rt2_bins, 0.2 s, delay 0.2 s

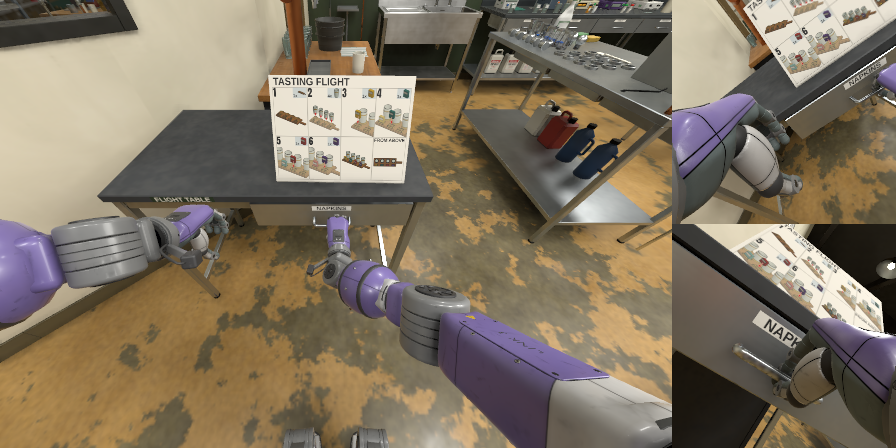R 648 6 744, 76 0 -64, 64 0 76, 0, tips 15 39 123, 21 48 124, 5 45 122, -12 47 120. L 436 253 938, 17 0 -99, -99 0 -17, 44, tips 15 -17 124, 21 -76 125, 4 -76 126, -13 -76 121. Base. Head 0 50. Camera 156 0 1330, 64 0 -77, 0 -100 0

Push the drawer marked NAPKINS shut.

0 130 128 128 128 128 128 255 128 128 128 128 128 128 128 128 128 128 128 128 128 128 128 128 128 128 138 128 128 128 128 128 128 128 128 128 128 128 128 128 128 128 128 128
